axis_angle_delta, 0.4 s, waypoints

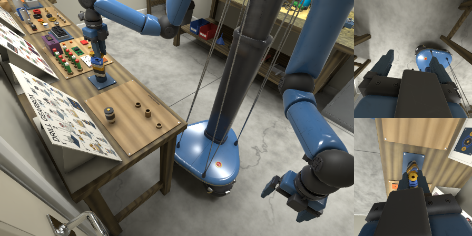R 383 -502 985, 2 -1 -100, 99 14 1, 24. L 477 404 924, 0 0 -100, 0 -100 0, 94. Base. Camera 832 242 1484, -56 -36 -75, -61 79 7

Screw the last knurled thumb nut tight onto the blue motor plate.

right position: 0.6 -1.1 -0.9; rotation: 0.01 0.04 1.00 22.5; gripper: 1.1
left position: 0.0 0.0 0.0
base: 0.0 0.0 0.0
